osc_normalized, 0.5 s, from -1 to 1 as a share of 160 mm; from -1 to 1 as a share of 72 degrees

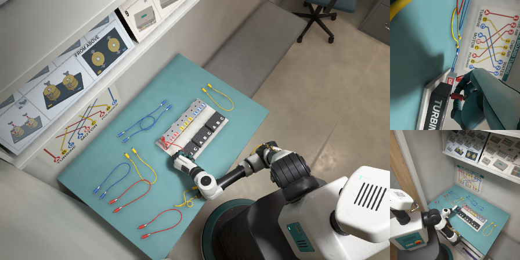R 240 -494 51, -38 -79 -47, 88 -46 6, 0, tips 13 38 104, 18 58 108, 6 45 62, -10 43 56, -22 42 51. Base. Camera 421 -103 1272, -21 -35 -91, -91 40 5

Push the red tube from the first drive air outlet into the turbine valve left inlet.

[-0.006, 0.037, -0.009, 0.000, 0.000, 0.000, 1.00, 0.000, 0.000, 0.000, 0.000, 0.000, 0.000, 0.000, 0.000, 0.000, 0.000, 0.000, 0.000, 0.000, 0.000, 0.000, 0.000, 0.000, 0.000]
